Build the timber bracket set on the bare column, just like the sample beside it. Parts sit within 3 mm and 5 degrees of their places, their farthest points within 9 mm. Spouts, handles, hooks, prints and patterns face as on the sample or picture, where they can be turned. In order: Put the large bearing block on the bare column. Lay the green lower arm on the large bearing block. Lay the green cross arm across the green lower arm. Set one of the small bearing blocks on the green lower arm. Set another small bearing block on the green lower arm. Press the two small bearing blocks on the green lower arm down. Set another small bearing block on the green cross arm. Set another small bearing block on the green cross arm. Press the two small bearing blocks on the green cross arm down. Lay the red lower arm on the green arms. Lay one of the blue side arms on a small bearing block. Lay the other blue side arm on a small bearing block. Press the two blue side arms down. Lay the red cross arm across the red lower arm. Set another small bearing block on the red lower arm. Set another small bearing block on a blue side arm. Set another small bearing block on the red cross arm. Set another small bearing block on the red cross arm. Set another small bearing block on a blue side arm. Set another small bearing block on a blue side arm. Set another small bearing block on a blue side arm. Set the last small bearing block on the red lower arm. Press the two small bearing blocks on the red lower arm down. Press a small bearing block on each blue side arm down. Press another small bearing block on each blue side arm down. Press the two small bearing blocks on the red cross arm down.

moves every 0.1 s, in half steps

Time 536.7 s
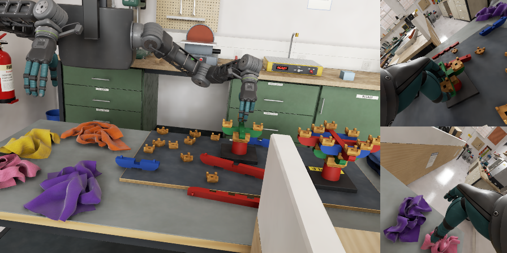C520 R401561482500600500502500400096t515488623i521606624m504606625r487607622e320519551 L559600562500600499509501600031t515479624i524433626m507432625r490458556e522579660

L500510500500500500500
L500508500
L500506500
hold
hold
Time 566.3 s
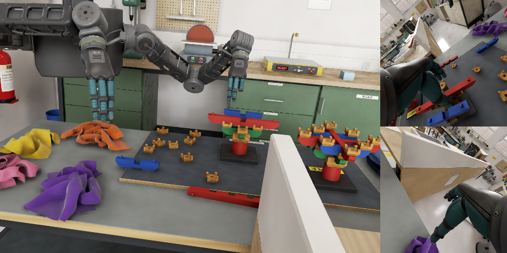C520 R451561444500600500537500407096t515488623i521606624m504606625r487607622e351520480 L542577553500600500513500599054t515488624i524419626m506419625r490460566e511581637

L403534446500500500500
L404544448
L407546448
L405548449
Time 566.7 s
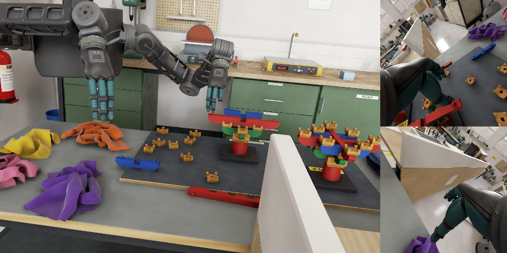C520 R451561444500600500537500407096t515488623i521606624m504606625r487607622e351519480 L525585543500600500513500599054t515488624i524419626m506419625r490460566e507585637

L405548449
L407546448
L407546448
L407546448
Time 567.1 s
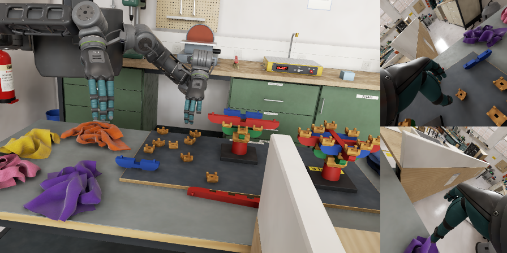C520 R451561444500600499537500407096t515488623i521606624m504606625r487607622e351519480 L504596532500600500513500599054t515488624i524419626m506419625r490460566e507587636

L407546448
L407546448500500500500
L407546448
L407546448
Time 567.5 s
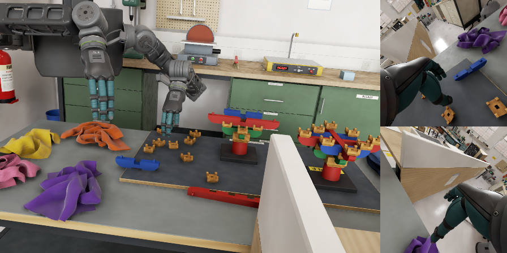C520 R451561444500600499537500407096t515488623i521606624m504606625r487607622e351519480 L486605521501600501513499599054t515488624i524419626m506419625r490460566e509589628

L405548449e475544437
L408554450e461552437
L413558454e455550444
L433556464e461538462
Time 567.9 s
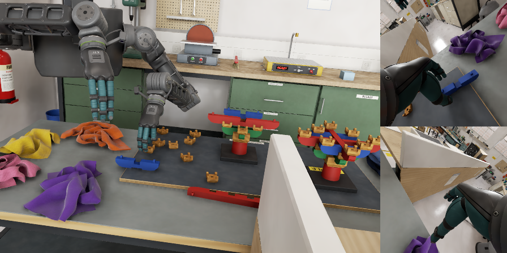C520 R451561444500600499537500407096t515488623i521606624m504606625r487607622e351519480 L468616511501600501513499599054t515488624i524419626m506419625r490460566e503598615

L454548476e468526479
L478532489
L492520496
hold
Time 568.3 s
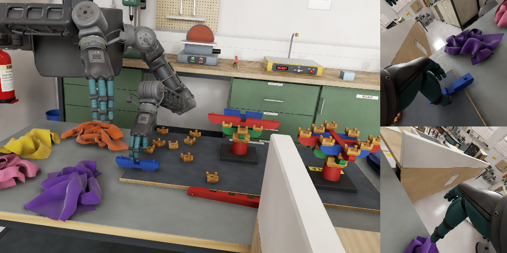C520 R451561444500600499537500407096t515488623i521606624m504606625r487607622e351519480 L464622509501600501513499599054t515488624i524419626m506419625r490460566e498602612

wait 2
L500500500
hold
L500514500t500488500i500512500m500512500
L499538498503500500500
L500552500t500488500i500513500m500512500
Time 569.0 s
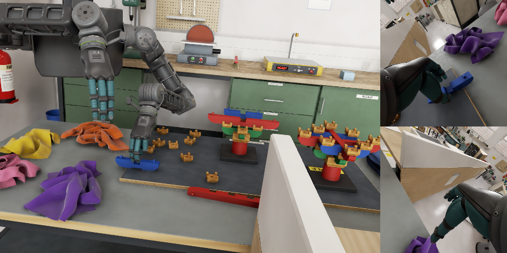C520 R451561444500600500537500407096t515488623i521606624m504606625r487607622e350519480 L464626509501600501513499599037t515480625i524428626m506428625r490460566e498602613

L500542500t500490500i500514500m500512500
L500526500t500490500i500507500m500511500
L500514500t500490500i500507499m500506500
Lt500501500
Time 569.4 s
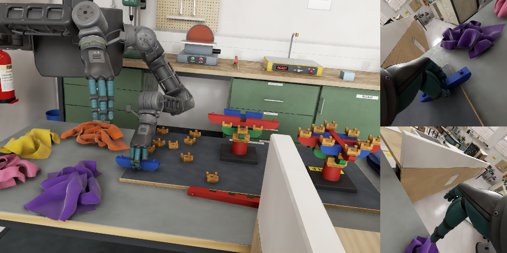C520 R451561444500600500537500407096t515488623i521606624m504606625r487607622e350519480 L464632509501600502513498599017t515471625i524438626m507438626r490460566e497603615

Lt501497499i499505499m500502499r500500499
L500496500t501492497i499507498m499505498r500500497
L498486501t501488496m499505497
L510464503i499506498r500500497
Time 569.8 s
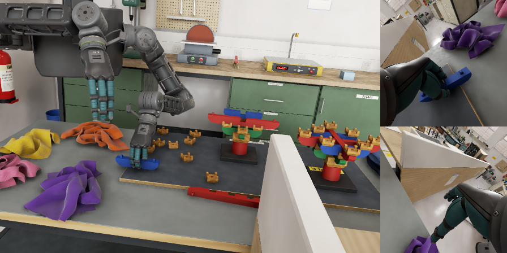C520 R451561444500600500537500407096t515488623i521606624m504606625r487607622e350519480 L464631509501600502513498599016t515471624i524440626m506440625r490460564e497603615

L530444508t501487496i499507498m500506498r500500497
L556432514500502500500
L578434521r500500497
L593440525
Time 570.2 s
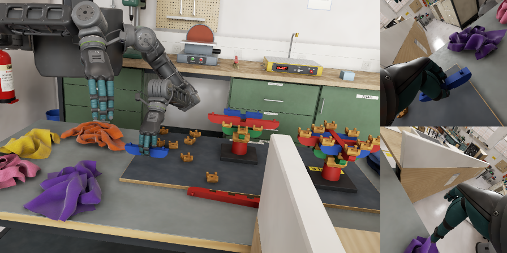C520 R451561444500600499537500407096t515488623i521606624m504606625r487607622e350519480 L473619512501600502514498599015t515471624i525441626m506440625r490460560e504597616

L600448527t502488497r500499497
L603452528e534452542
L603454528
L603456528i498507498r500499498
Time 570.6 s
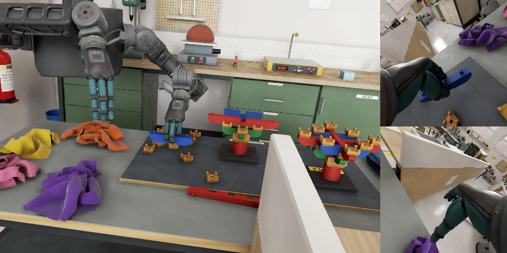C520 R451561444500600499537500407096t515488623i521606624m504606625r487607622e350519480 L494609517500600501514499599015t515471624i525441626m506440625r490459558e511587625

L604458527500500500500
L604458527
L604456527r500499499
L603456528500500500500
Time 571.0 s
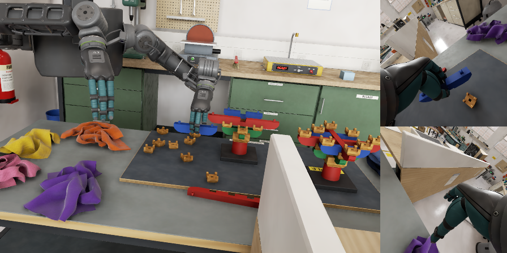C520 R451561444500600500537500407096t515488623i521606624m504606625r487607622e350519480 L512601522500600501514499599015t515471624i524441626m506440625r490458556e515580630

L604456527
L604458527
L604460527500500500500
L606470528
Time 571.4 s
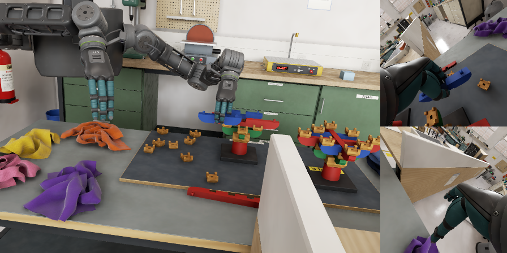C520 R451561444500600500537500407096t515488623i521606624m504606625r487607622e350519480 L535591528499600501514500599015t515471624i524441626m506440625r490457555e517576631

L608484529
L595504523
L565524515501500502500
L533534509
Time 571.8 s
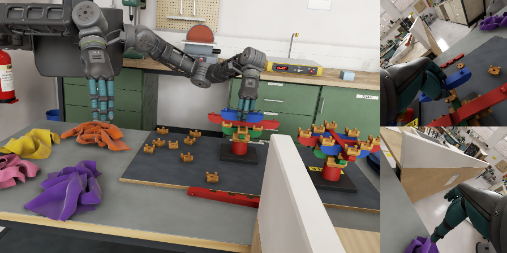C520 R451561444500600500537500407096t515488623i521606624m504606625r487607622e350519480 L554591533498600501515500599015t515471624i524441626m506440625r490457555e519573629

L511528502
L503514500
L500504500
hold
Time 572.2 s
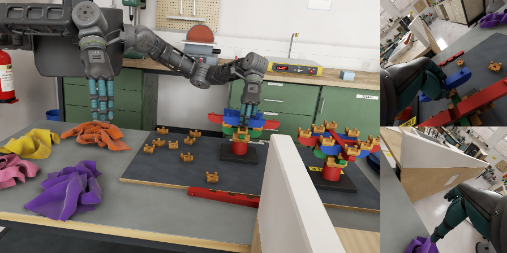C520 R451561444500600500537500407096t515488623i521606624m504606625r487607622e350519480 L555595534498600501515499599015t515471624i524441626m506440625r490457555e519574629

hold
hold
L502506499496496501500
L503512500492494503500
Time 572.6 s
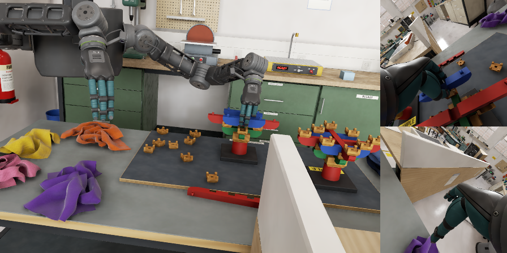C520 R451561444500600499537500407096t515488623i521606624m504606625r487607622e350519480 L555596534498600499513501599015t515471624i524441626m506440625r490457555e518575629

L503516500493496505500
L500512500
L502506499
L500504500
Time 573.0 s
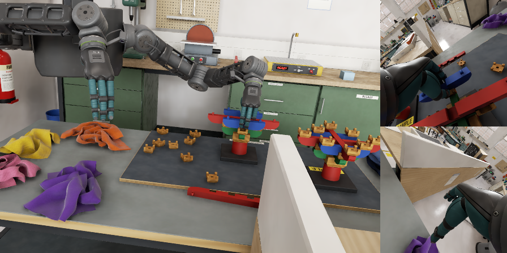C520 R451561444500600499537500407096t515488623i521606624m504606625r487607622e351519480 L556597534496600497512504599015t515471624i524441626m506440625r490457555e517577630

hold
hold
L500502500t501491498i499505499m500504499
Lt500497499i500502499m500501499
L500500500t500501500i500499500m500499500
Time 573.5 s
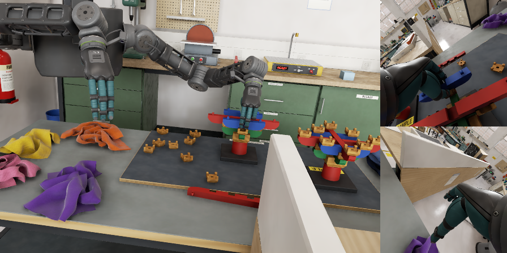C520 R451561444500600500537500407096t515488623i521606624m504606625r487607622e350519480 L556598534496600497512504599016t515472624i524441626m506440625r490457555e517577630

L499498498t500503500i500496500m500497500
L499492498t500504500i500494500m500495500
L500482500t500516500i500481500m500481500r500502505
L501464509497500500500t500527500i500474500m500472500r500503506
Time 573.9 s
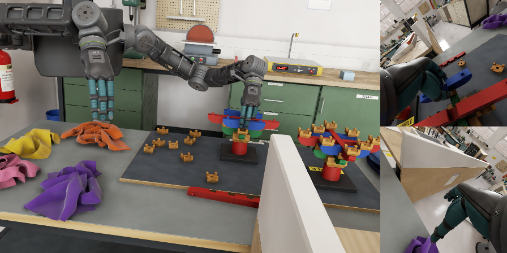C520 R451561444500600500537500407096t515488623i521606624m504606625r487607622e350519480 L555596534496600497512503599030t515478624i524433626m506433625r490458556e517577630

L503452522496500498500t501532499i500465499m500469501r500503507
L506456550490502497500i500474499m500474500r500500506
L509470572490502497500t500512499
L507488569490502497500m500493499
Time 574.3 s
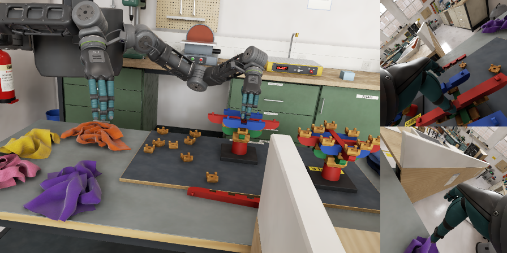C520 R451561444500600499537500407096t515488623i521606624m504606625r487607622e350519480 L556588540498600492513508599094t515508624i524398625m507400626r490460564e514579633

L505500548r500500501
L505518524497500500500
L503532510
L499538506501500502500
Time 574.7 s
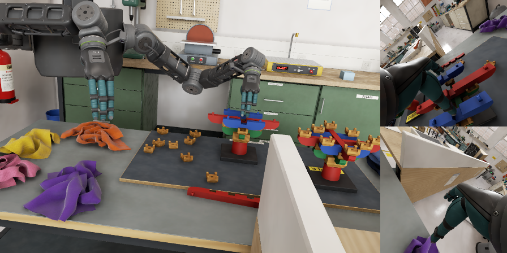C520 R451561444500600500537500407096t515488623i521606624m504606625r487607622e350519480 L557589548499599489513511598096t515510624i524396625m507396625r490460566e509583636

L498534504504500502500
L500526503
L500522503503498500500
L498522501
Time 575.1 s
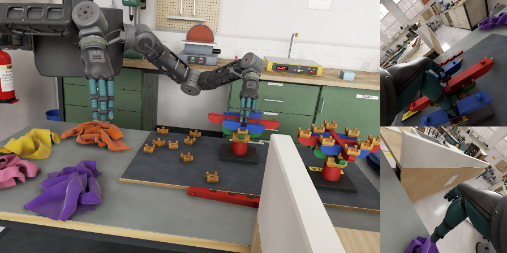C520 R451561444500600499537500407096t515488623i521606624m504606625r487607622e350519480 L557595549498599490513510599096t515511623i524396625m507396625r490460566e508585637

L497526502
L497522502501498502500t500498500
Lm498501501
Lt500497501m497501500
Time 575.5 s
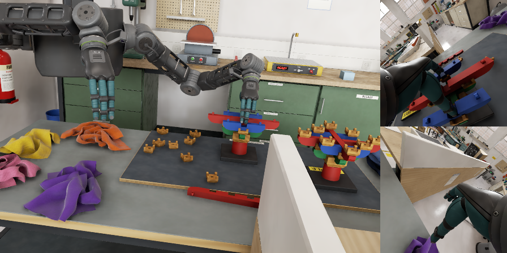C520 R451561444500600499537499407096t515488623i521606624m504606625r487607622e350519480 L557596549498600491512510599096t515512623i523395624m508396625r490460566e508585637

L497520502500500500500i501503501
Lt500496501
R493500500t500511501i500489501m500488500r500488500 L498512501
R484498499 L499496498t500496501i501504501m496501500
